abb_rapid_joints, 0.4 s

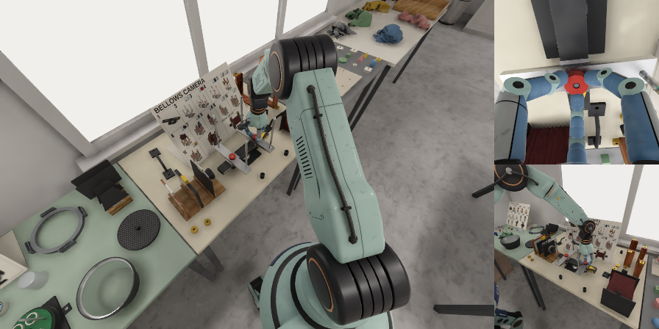R joints 14 51 81 2 43 0, 570 -145 84, 1 0 -100, 96 -28 1, 23, tips 0 -20 146, 17 9 146, -16 10 146. Torso joints 310. Base. Camera 33 177 771, 50 -26 -83, -46 -89 0
MoveAbsJ [14.0,50.7,80.6,2.1,43.0,0.4], vmax, fine, tool0;
g_MoveTo 23.1;
Set_thumb [0.0,-20.2,145.7];
Set_index [17.2,8.9,145.9];
Set_middle [-16.1,10.3,146.0];
Set_torso [310.2];
Set_base [0.0,0.0,0.0];

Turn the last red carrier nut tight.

MoveAbsJ [14.0,50.8,80.2,2.1,43.7,47.0], vmax, fine, tool0;
g_MoveTo 7.6;
Set_thumb [0.0,-11.1,142.7];
Set_index [2.6,3.6,139.2];
Set_middle [-5.3,0.9,140.4];
